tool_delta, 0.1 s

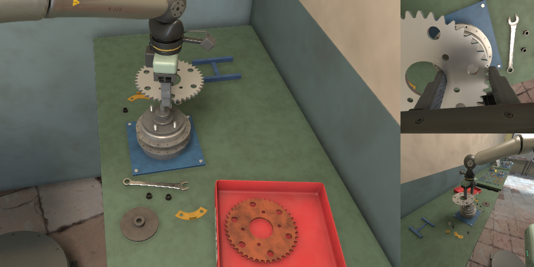R -50 580 678, 0 100 -1, -3 -1 -100, 56. Camera 777, 3 73 69, 100 -4 0

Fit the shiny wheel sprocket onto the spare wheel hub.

R494533498501500493490
